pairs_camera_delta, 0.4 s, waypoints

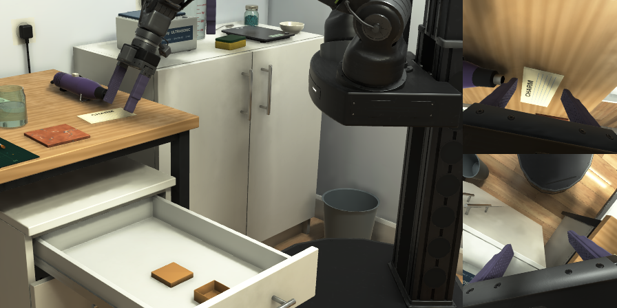R -56 -355 1961, -2 94 35, 1 35 -94, 110. L -280 -129 1773, -40 91 0, 63 28 -72, 89. Camera 1282, 2 -94 -35

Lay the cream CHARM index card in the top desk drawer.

R: position x=+0 y=+0 z=+0 rotation rx=+0.0 ry=+0.0 rz=+0.1 | L: position x=-1 y=+14 z=+5 rotation rx=-0.2 ry=-0.1 rz=+0.4
